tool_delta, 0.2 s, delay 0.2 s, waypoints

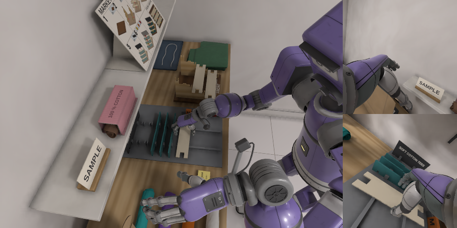R 17 972 667, -2 100 0, -99 -2 14, 68, tips 15 5 124, 24 88 125, 7 88 125, -10 41 66. L -40 508 196, -73 55 41, 63 31 71, 96, tips 15 12 123, 21 -106 124, 4 -106 125, -13 -107 122. Base. Camera 1026, -4 77 63, 100 5 0

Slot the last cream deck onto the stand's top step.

R500497524501500500501t500500500i500500500m500501500r500500499 L499500500500500500500 B500500500
